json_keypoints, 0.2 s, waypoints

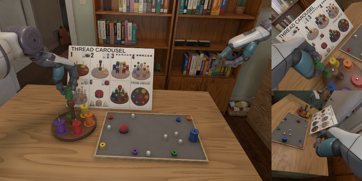R 802 -261 251, 0 0 -100, 39 92 0, 0, tips 44 96 117, 40 136 150, 8 50 80. L 851 410 156, -1 0 -100, -87 49 0, 23, tips 22 -36 153, 34 -78 155, 9 -79 155. Camera 181 204 530, 86 -10 -50, -10 -99 3
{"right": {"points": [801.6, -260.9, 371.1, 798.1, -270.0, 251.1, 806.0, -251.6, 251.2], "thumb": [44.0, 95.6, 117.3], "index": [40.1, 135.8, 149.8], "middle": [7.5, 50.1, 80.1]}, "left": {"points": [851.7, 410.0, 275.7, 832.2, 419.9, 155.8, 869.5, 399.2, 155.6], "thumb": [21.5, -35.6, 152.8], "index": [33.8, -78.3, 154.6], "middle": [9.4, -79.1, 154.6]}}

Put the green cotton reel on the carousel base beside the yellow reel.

{"right": {"points": [802.3, -261.1, 371.4, 798.7, -270.2, 251.4, 806.6, -251.8, 251.5], "thumb": [44.8, 95.9, 117.7], "index": [40.4, 135.6, 149.4], "middle": [7.5, 49.5, 80.4]}, "left": {"points": [851.9, 413.6, 263.7, 838.6, 420.5, 143.7, 863.9, 406.6, 143.6], "thumb": [22.3, -47.6, 150.0], "index": [32.8, -72.2, 153.0], "middle": [9.1, -73.1, 152.6]}}
